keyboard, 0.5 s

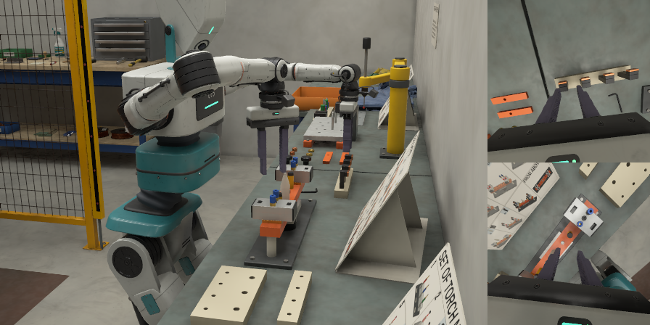R 71 450 1478, 1 100 0, -96 1 -28, 43. L 358 532 1997, 0 100 0, -28 0 -96, 41. Base. Camera 649, 0 28 96, 100 1 0

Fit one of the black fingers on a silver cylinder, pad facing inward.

R> a64 f24 s90 L> d3 f41 w9 q2
